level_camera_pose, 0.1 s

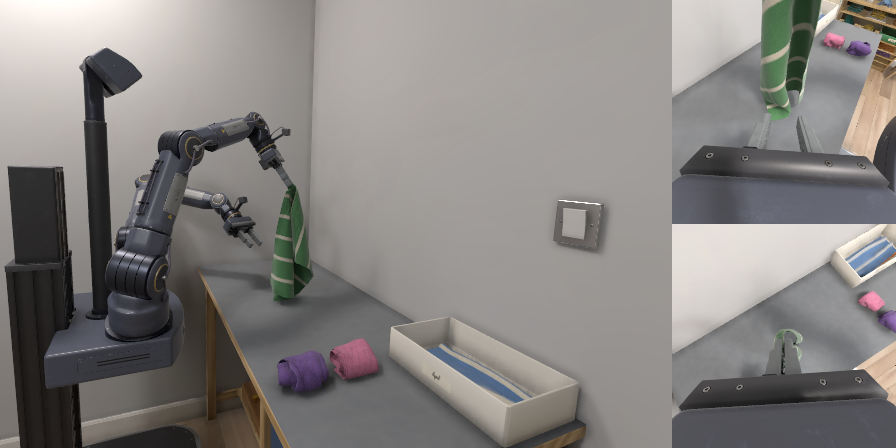R -159 56 1308, 56 83 -2, -3 0 -100, 2. L -290 284 1394, 68 58 -45, -55 0 -83, 37. Base. Camera 1231, 1 14 99, 100 -4 0
R460514577556583498497500400002 L428571598568558455445500417037 B500500500

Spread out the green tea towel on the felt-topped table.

R460514577556583498497500400000
